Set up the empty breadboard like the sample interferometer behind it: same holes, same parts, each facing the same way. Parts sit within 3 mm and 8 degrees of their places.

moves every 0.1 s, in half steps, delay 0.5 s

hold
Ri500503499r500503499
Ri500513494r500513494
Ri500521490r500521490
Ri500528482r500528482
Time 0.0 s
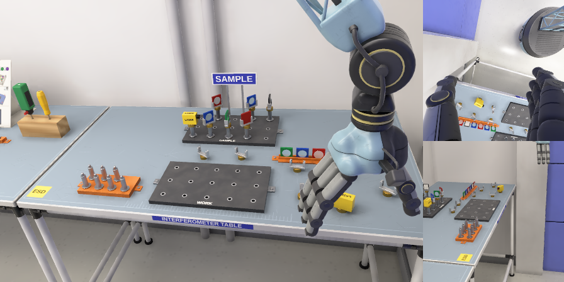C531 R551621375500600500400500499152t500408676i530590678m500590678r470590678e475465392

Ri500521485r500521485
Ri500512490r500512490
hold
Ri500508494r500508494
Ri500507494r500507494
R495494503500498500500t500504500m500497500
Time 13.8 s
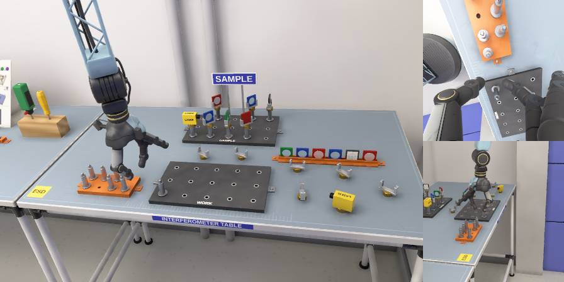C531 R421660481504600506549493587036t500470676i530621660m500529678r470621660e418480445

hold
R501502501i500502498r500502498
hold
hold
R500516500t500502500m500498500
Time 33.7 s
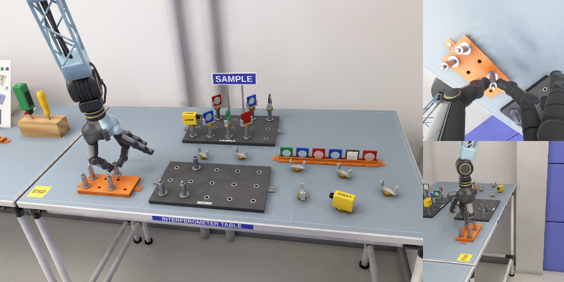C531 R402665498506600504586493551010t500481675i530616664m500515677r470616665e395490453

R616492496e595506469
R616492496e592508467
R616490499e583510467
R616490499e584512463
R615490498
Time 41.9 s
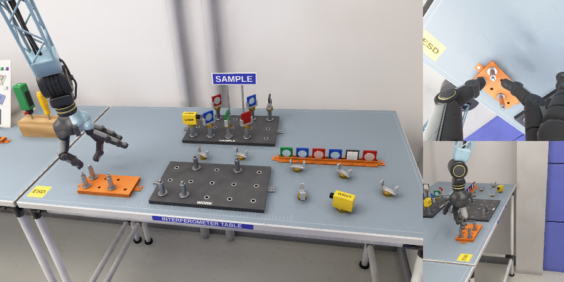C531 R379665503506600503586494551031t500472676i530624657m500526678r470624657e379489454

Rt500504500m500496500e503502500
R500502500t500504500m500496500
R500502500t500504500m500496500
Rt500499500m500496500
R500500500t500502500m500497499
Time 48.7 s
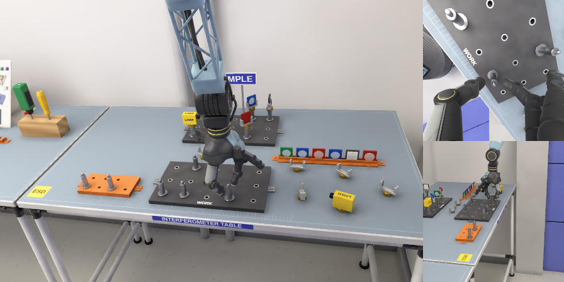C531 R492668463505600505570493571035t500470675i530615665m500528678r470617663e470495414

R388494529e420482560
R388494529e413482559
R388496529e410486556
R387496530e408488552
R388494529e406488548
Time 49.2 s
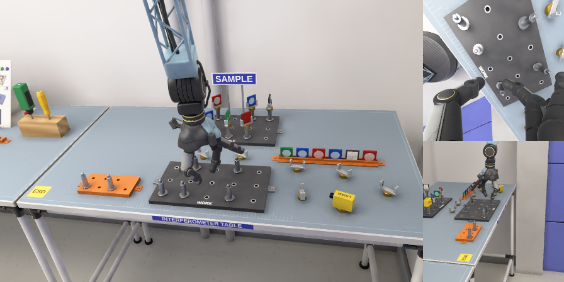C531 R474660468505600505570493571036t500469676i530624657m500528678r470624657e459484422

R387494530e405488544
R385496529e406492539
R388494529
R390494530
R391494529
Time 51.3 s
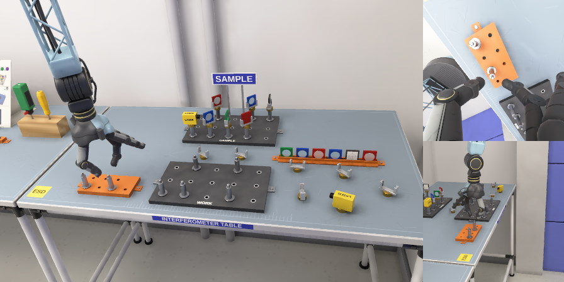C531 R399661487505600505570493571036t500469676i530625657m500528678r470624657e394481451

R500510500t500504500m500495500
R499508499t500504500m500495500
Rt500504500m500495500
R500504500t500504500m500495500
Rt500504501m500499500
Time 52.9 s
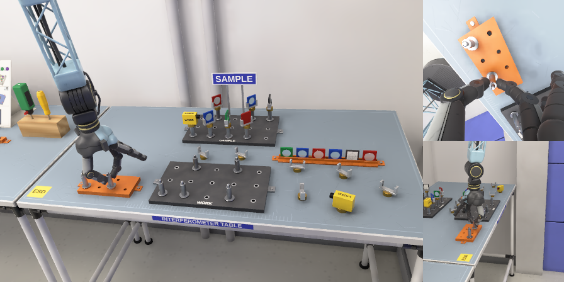C531 R399669487505600505570493571010t500481675i530617663m500514677r470617664e393489453

R610478470i500492504r500495503
R610478470
R609478471
R610478470i500497501
R610478470
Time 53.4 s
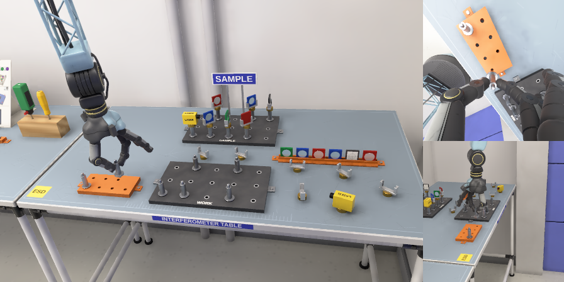C531 R414656483505600505570493571010t500481675i530604672m500514677r470605672e409475446

R609480471
R606488471
R600498472
R589514475e574522456
R578528479e567536464
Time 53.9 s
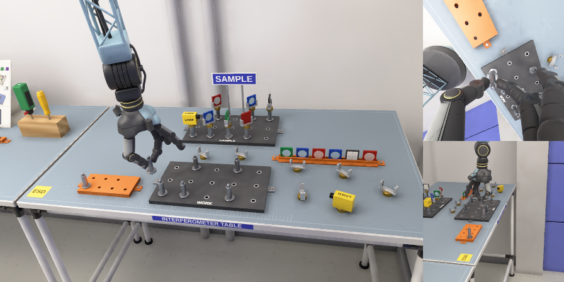C531 R439651477505600505570493571010t500481675i530597675m500514677r470601674e428472438

R560544484
R545554486
R525556493
R514550496
R504536498
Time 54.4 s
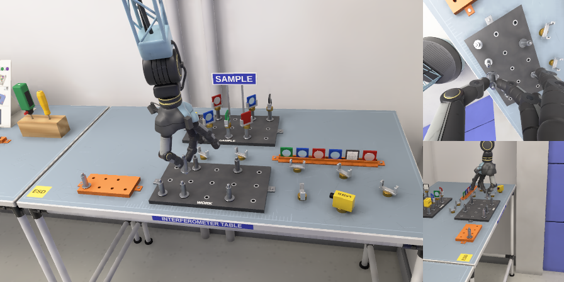C531 R465649470505600505570493571010t500481675i530595676m500514677r470600674e449473425

R501522499
hold
hold
R499498501
hold
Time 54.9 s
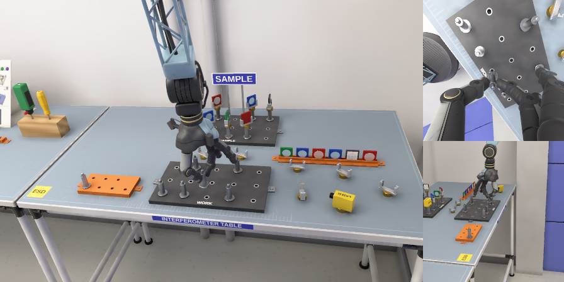C531 R475662467504600504570494571010t500481675i530595676m500514677r470600674e459486423

hold
R501506501
R503516503499498501500
R501522501
R501522501
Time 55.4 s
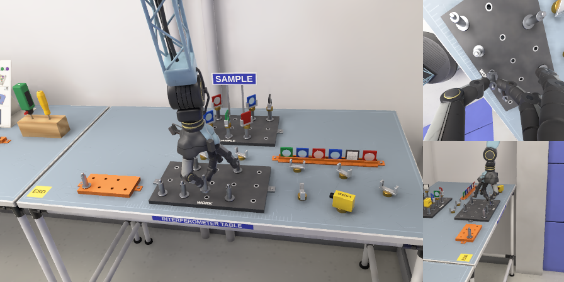C531 R475665467505600505570493571010t500481675i530595676m500514677r470600674e458488424

R499516499
R499510499
R500508500
R500508500
hold
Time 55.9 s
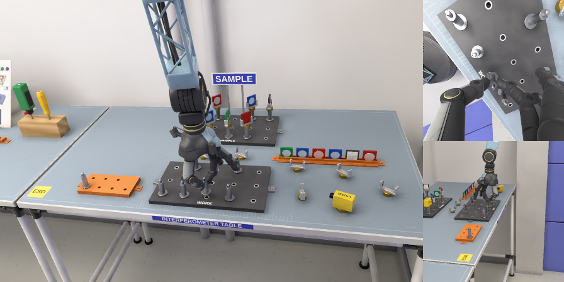C531 R476668467504600504570494571010t500481675i530595676m500514677r470600674e459491424

hold
hold
R500502500t500506498m500491497
R500506500t500501500m500499500
R500506500t500499500m500501500
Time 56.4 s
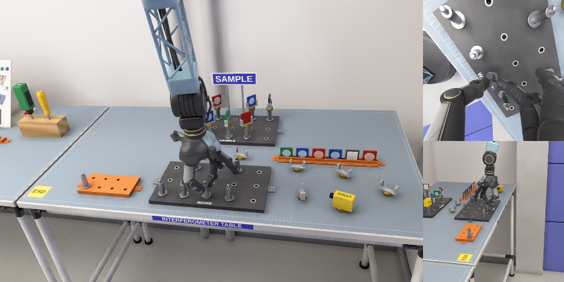C531 R476671467504600504570494571010t500481675i530595676m500514677r470600674e459494425

R500504500
Rt500499499m500500499
R500500500t500499500m500501500
R500496500t500495500i500502499m500505500r500502499
R500494500t500489500i500515492m500512500r500513492
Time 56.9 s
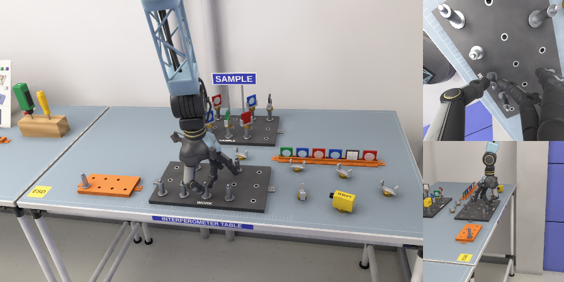C531 R476672467504600504570494571012t500480675i530595676m500515678r470600674e459495425

R500484500t500488500i500520488r500518488
R497472500t500493500i500520488r500517488
R490454502t500498500i500516489r500513490
R480442504i500511492r500508493
R458442511i500506495r500505495
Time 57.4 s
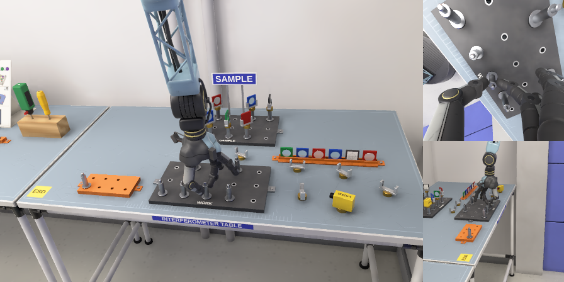C531 R476672468504600504570494571018t500477675i530596676m500518678r470601674e459495425

R433452518i500503497r500503497
R409470524
R398484527i500502498
R392494527i500504496
R390498527e412490550
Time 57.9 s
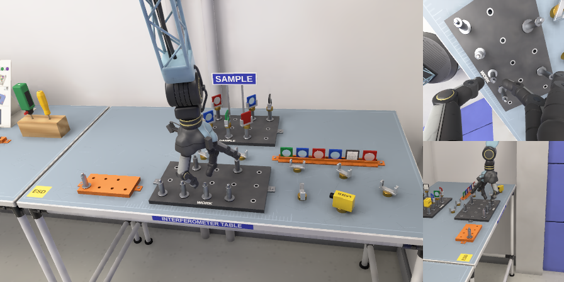C531 R473662468504600505570494571036t500468675i530622659m500528678r470622659e457487424

R388500529e409494548
R390500527e408496543
R390500527e406496539
R391500529e406498536
R391500529e407500532
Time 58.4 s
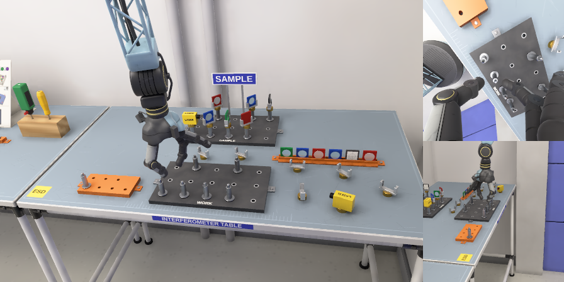C531 R450656474504600505570494571036t500469675i530622660m500528678r470625657e440478434

R390502527e408500528
R388500529501500499500e406502524
R390500527e408502519
R391500529e410504516
R395500527
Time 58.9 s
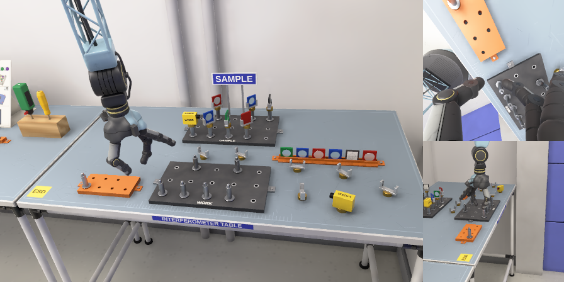C531 R419657482504600504570494571036t500469675i530622660m500528678r470625657e412476446

R405502525
R418504520
R437510516
R454516512
R476518506
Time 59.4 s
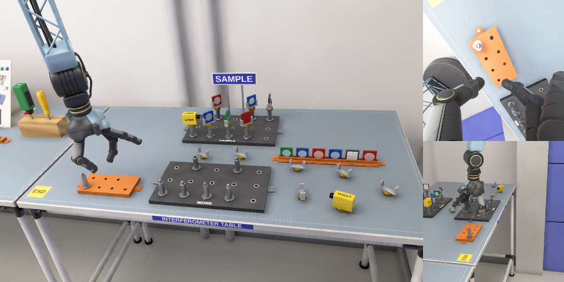C531 R391657488505600505570493571036t500469675i530622660m500528678r470625657e389477451

R490516502
hold
R500504500
hold
hold
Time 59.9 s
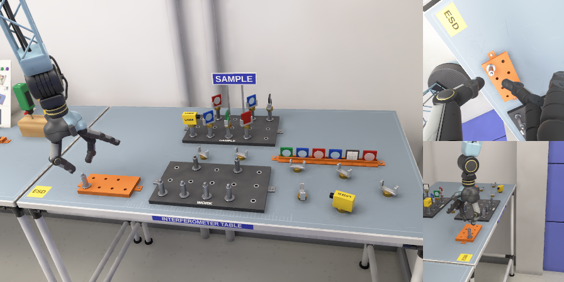C531 R377659492505600505570493571036t500469675i530622660m500528678r470625657e378480452

R501514499t500502501i500503497m500498501
R503530500t500504501m500496501
R503540500
R501538501t500505500m500494500
R500532500t500506500m500494500
R500522497t500506500m500494500
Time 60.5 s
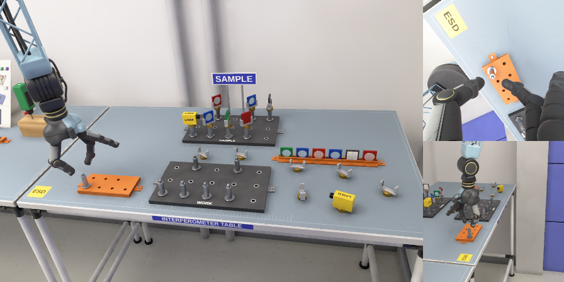C531 R376661492505600505570493571036t500469675i530622660m500528678r470625657e377482452

R500514500t500506500m500494500
R500510500t500506500m500494500
Rt500506500m500494500
R500502500t500506500m500494500
R500502500t500503499i500503497m500495498r500499501
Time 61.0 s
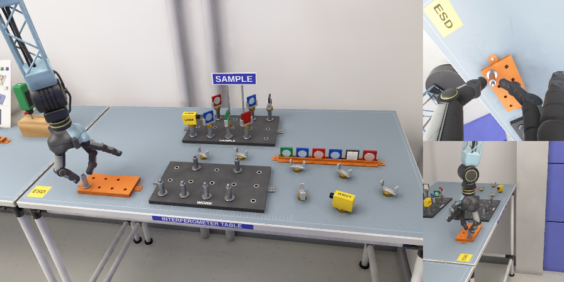C531 R376670492505600505570493571023t500475676i530621660m500521678r470625657e376490454

Rt500508497i500500499m500487494r500494505
Rt500512494i500497503m500480490r500493506
R500498500t500513494i500494505m500479490r500492506
R500486500t500514494i500494505m500478490r500492506
R501474501i500493505r500492506
R507462501i500494504r500492505
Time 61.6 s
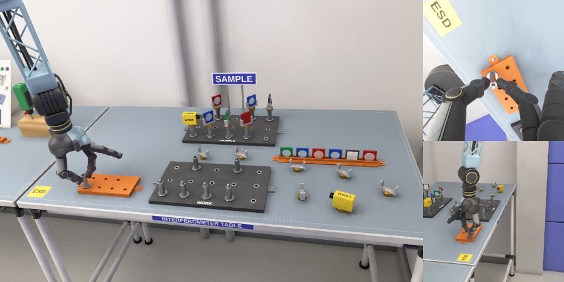C531 R376672492505600505570493571012t500481677i530620661m500516679r470624657e376492455

R518458498i500496503r500492505
R544462499i500495503r500492505
R569470500r500492505
R595480499i500498501r500492505
R608482500i500497501r500491504
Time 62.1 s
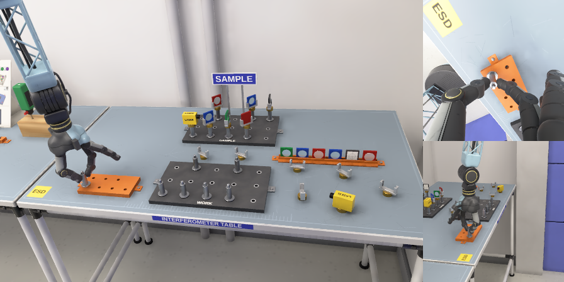C531 R377669492505600505570493571010t500482676i530613667m500515678r470614665e376490454

R615484498i500496502
R613484499e608492478
R613484499i500495503r500498501
R616484499
R615482501
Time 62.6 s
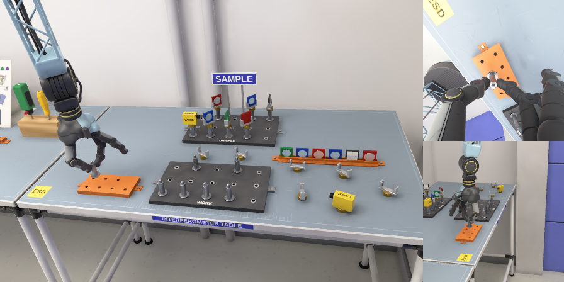C531 R389661492505600505570493571010t500482676i530605672m500515678r470602673e387482452

R615484501
R615484501
R615484501
R615482498
R615484498
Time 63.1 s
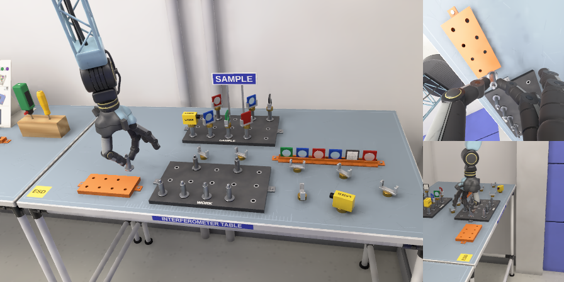C531 R418657492505600505570493571010t500482676i530600675m500515678r470595676e412480447

R616484499e582512453
R615484501e581518452
R613484499e575520452
R613484499
R613484499
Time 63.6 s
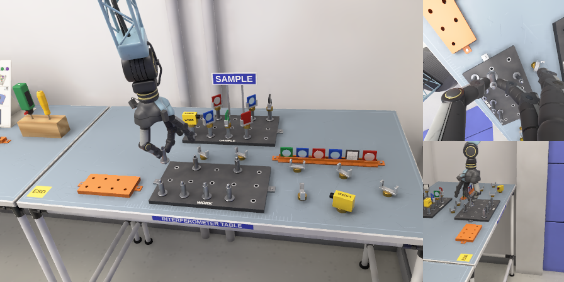C531 R447653493505600505570493571010t500482676i530599675m500515678r470594676e435481438

R615484501
R613492499
R615498501
R609514498
R599530500e540574474
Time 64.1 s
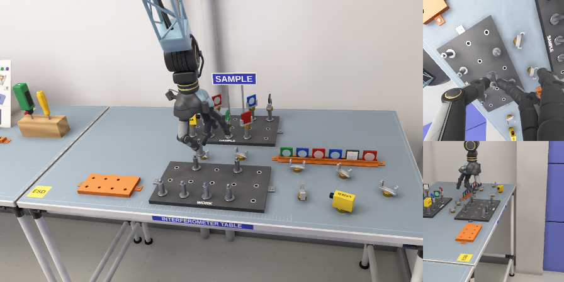C531 R476649493505600505570493571010t500482676i530599675m500515678r470594676e455485426

R576550499
R554560500
R530560500
R513552501
R504538501
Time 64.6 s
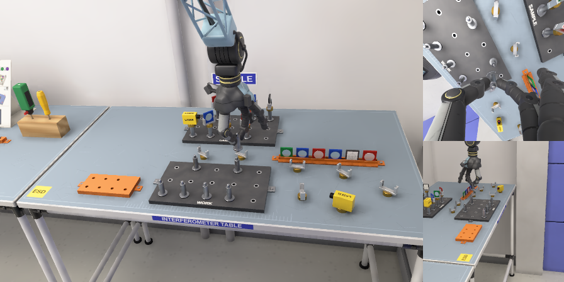C531 R505648493504600505570494571010t500482676i530599675m500515678r470594676e468496417

R499522501
R499510501
hold
hold
hold
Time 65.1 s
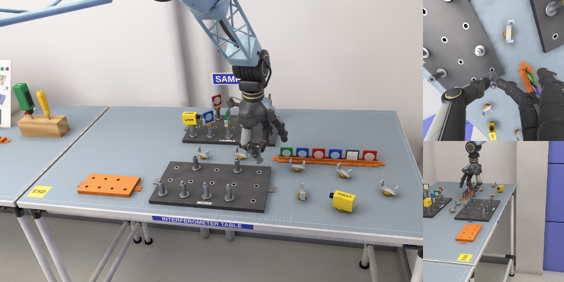C531 R518662493504600504570494571010t500482676i530599675m500515678r470594676e472516415

R499506499
R499514499
R499520499499500501500
R500518500
R500516500
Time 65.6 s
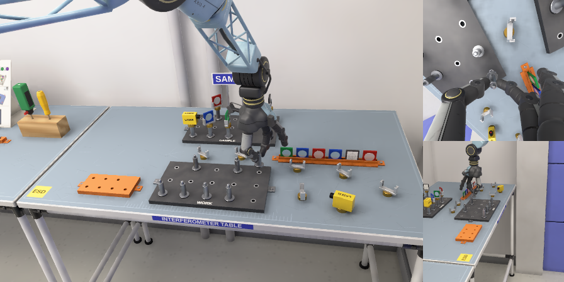C531 R518665493505600505570493571010t500482676i530599675m500515678r470594676e471519416

R500512500
R500508500
R500506500
hold
hold
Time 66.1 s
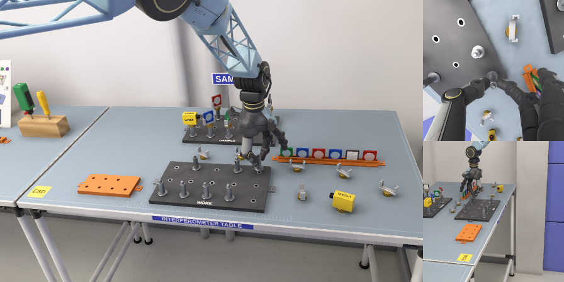C531 R518669493504600504570494571010t500482676i530599675m500515678r470594676e471522416

hold
R500502500t500507498m500489496
R500504500t500499500m500499500
R500506500m500501500
R500506500
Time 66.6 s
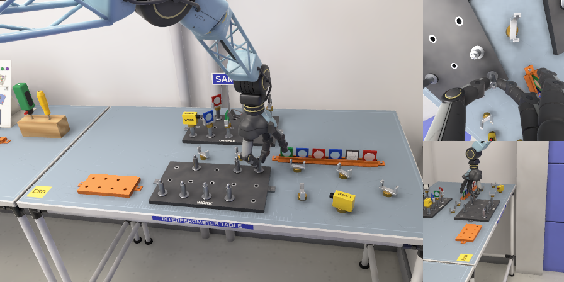C531 R518671493504600504570494571010t500482676i530599675m500515678r470594676e471525416

R499502499t500500499m500501499
Rt500499500
R500496500t500495500i500502499m500505500r500502499
R500494500t500490500i500514492m500510500r500515492
R500484500t500488500i500515491m500512500r500517491
R499472499t500488500i500513491m500512500r500517490
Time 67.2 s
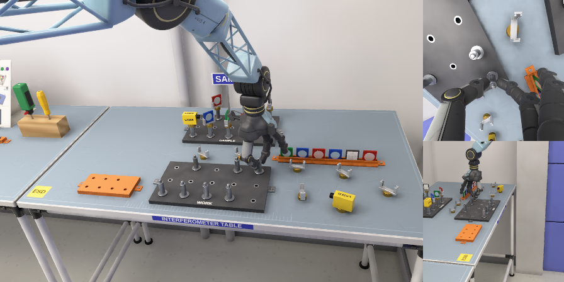C531 R518672493504600504570494571013t500480676i530599675m500517679r470594676e470526416

R500452500t500488500i500507495m500511500r500515489
R500436500t500488500i500513489m500511500r500513490
R500420500t500488500m500511500r500510492e509430490
R499414499t500490500i500510492m500510500e505422488
R500416500t500494500r500503497e504428487
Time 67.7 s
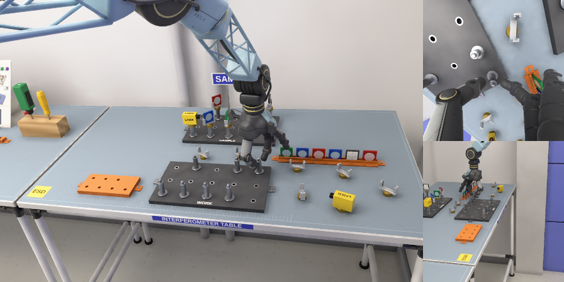C531 R518670493504600504570494571033t500471676i530611668m500527678r470608669e471524416

R500428500i500505496e502442489
R499446501i500502498e504462490
R500460500r500501500
R500480500i500501499
R500492500
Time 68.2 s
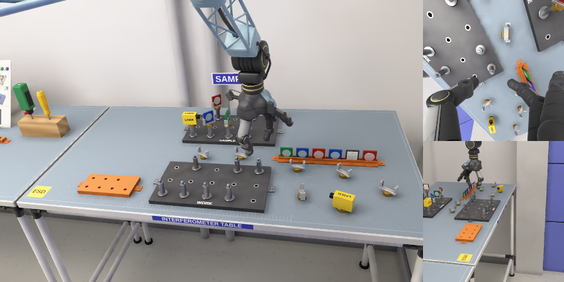C531 R518650493505600505570493571065t500455676i530623659m500543678r470623658e472505414

hold
hold
hold
R499500501
R497500503 B500500499
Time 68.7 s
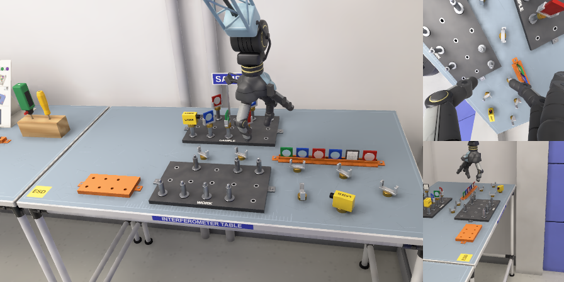C531 R518642493504600504570494571067t500454676i530623659m500544678r470625656e472498412

hold
R496498502 B500500497
R496498502 B500500496
R495500503 B500500495
R492500506500498500500 B500500495
R489500509 B500500493
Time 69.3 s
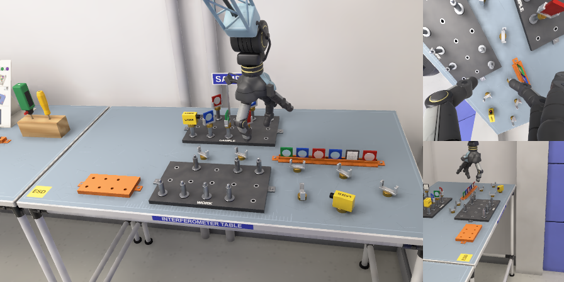C531 R518642493504600504570494571067t500454676i530623658m500544678r470625657e472498412

R488500511 B500500492
R485500511500498500500 B500500492
R481500515500496500500 B500500491
R478498518 B500500490
R477500517500496500500 B500500489
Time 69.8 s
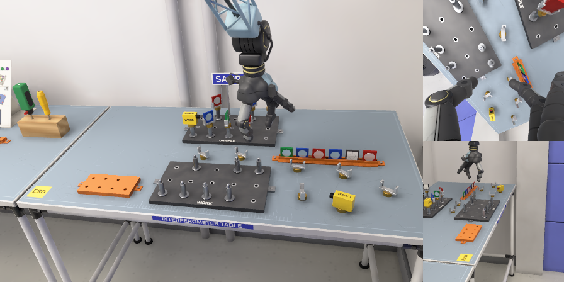C531 R519642492504600504570494571067t500454676i530623658m500544678r470625657e473498412

R476500518500496500500 B500500489
R474500520500496500500 B500500487
R472500523500496500500 B500500486
R470500524500496500500 B500500486
R466500526500494500500 B500500486
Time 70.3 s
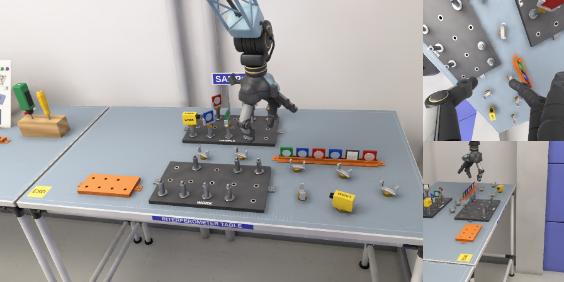C531 R520642492504600504571494570067t500454676i530623658m500544678r470625657e474498411

R465498527500494500500 B500500484
R463498529500494500500 B500500483
R463500529500494500500 B500500483
R459502533500494500500 B500500482
R457500536500492500500 B500500481
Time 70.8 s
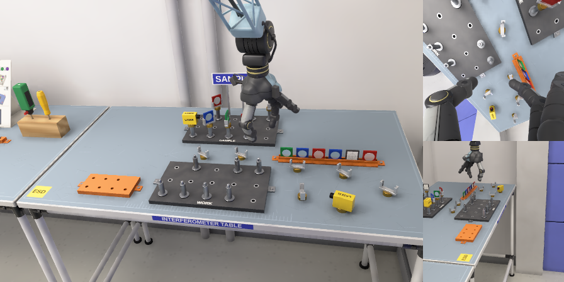C531 R521642491505600504572494569067t500454676i530623658m500544678r470625657e475498411

R457498536500492500500 B500500481
R455498535500492500500e483498519 B500500480
R453500538500492500500e481500521 B500500479
R453500538500492500500e483502522 B500500478
R449500543500492500500 B500500478
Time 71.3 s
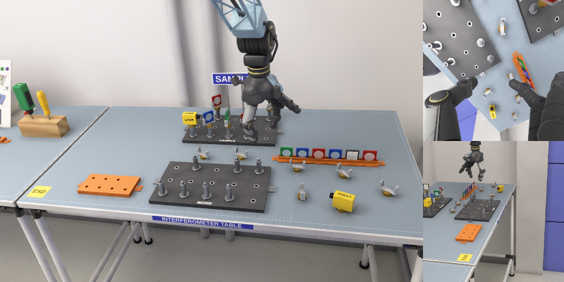C531 R522642490505600504572494569067t500454676i530623658m500544678r470625657e476497411

R449500543500492500500 B500500478
R444500544500492500500 B500500478
R444500544500492500500 B500500477
R444500544500490500500 B500500476
R446500546501490501500 B500500475
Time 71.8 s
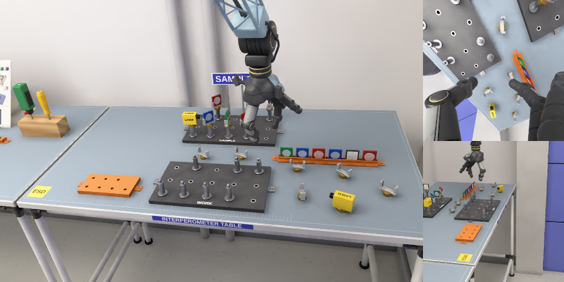C531 R523642489505600504572494569067t500454676i530623658m500544678r470625657e478497409

R442498547501490501500 B500500475
R440498549500490500500 B500500475
R438500552500490500500 B500500475
R438500552500490500500e478506531 B500500474
R439500550500490500500 B500500474
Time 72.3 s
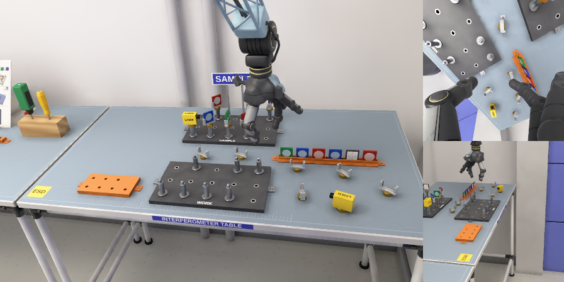C531 R523642489505600504572494569067t500454676i530623658m500544678r470625657e479497409

R440500549500490500500 B500500473
R435500552500490500500 B500500473
R434500553500490500500 B500500473
R432498555500488500500 B500500473
R435498555500488500500 B500500473
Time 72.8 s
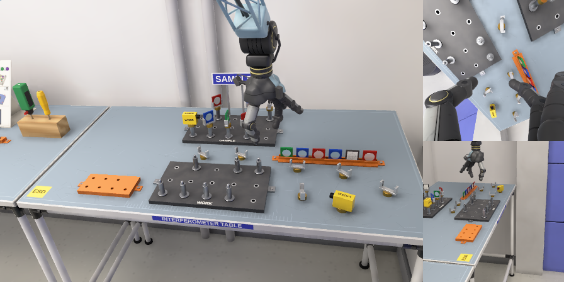C531 R524642489505600504572494569067t500454676i530623658m500544678r470625657e480496408

R435498555501490501500 B500500473
R434500556501490501500 B500500473
R432500555500488500500e472502534 B500500472
R432500555500488500500e472502534 B500500472
R432500555500490500500e472502534 B500500472
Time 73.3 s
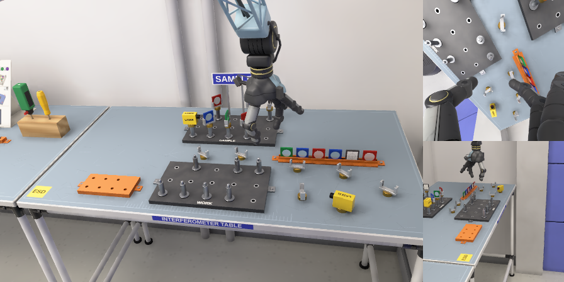C531 R524642488505600504573494569067t500454676i530623658m500544678r470625657e481496408

R435500555500490500500 B500500473
R432500555500488500500 B500500473
R431500556500488500500 B500500473
R432500555500490500500 B500500473
R435500555500490500500 B500500473
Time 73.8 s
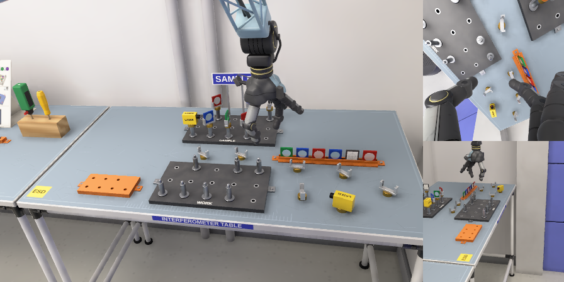C531 R524642488505600504573494568067t500454676i530623658m500544678r470625657e483496407

R435500555500488500500 B500500473
R434498553500488500500e475504531 B500500474
R434498553501490501500e478506531 B500500474
R435500552501490501500e474502533 B500500474
R436500553500490500500e470502537 B500500474
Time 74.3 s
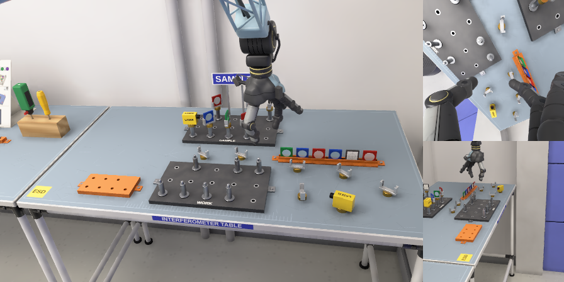C531 R523642489505600504573494568067t500454676i530623658m500544678r470625657e483496407

R435500552500490500500 B500500475
R438500552500490500500 B500500475
R439500550500488500500 B500500476
R440500549500490500500 B500500476
R438500549500490500500 B500500476
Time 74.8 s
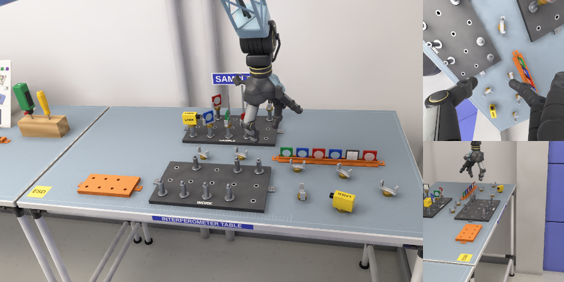C531 R523642489504600504572494569067t500454676i530623658m500544678r470625657e484497406

R440498549500490500500 B500500477
R442498547500490500500 B500500478
R442500547500490500500e477504525 B500500478
R444500544500490500500 B500500478
R446500543501492501500 B500500479
